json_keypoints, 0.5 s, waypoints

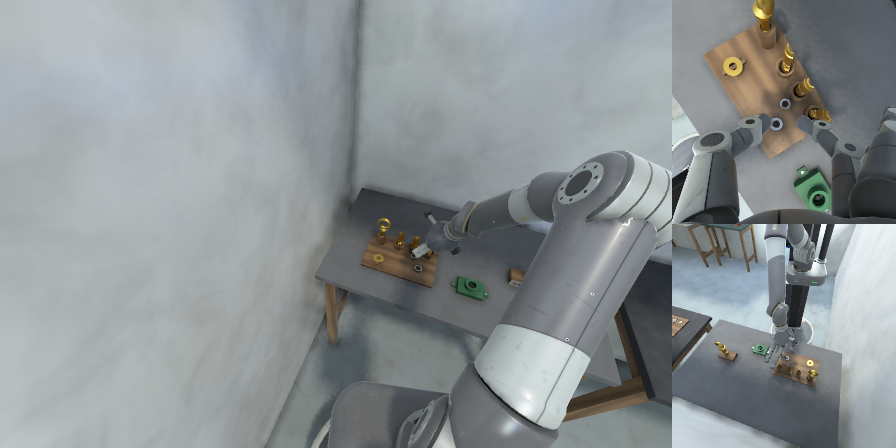R 666 -70 128, 33 24 -91, 66 -75 4, 33, tips 0 -29 176, 30 125 157, 0 27 178, -30 125 157. Base. Camera 19 166 906, 68 9 -73, 13 -99 0
{"arm": {"points": [625.7, -98.5, 237.4, 648.0, -50.2, 126.6, 683.2, -90.4, 129.0], "thumb": [0.0, -29.4, 175.8], "index": [30.3, 125.0, 156.7], "middle": [0.0, 27.3, 177.8], "ring": [-30.3, 124.9, 156.7]}, "base": [0.0, 0.0, 0.000]}

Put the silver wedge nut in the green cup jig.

{"arm": {"points": [608.6, -46.0, 204.8, 680.0, -29.0, 106.2, 675.9, -82.7, 108.6], "thumb": [0.0, -29.5, 175.7], "index": [30.3, 124.4, 157.3], "middle": [0.0, 27.1, 177.8], "ring": [-30.3, 124.4, 157.3]}, "base": [0.8, 0.0, 0.000]}
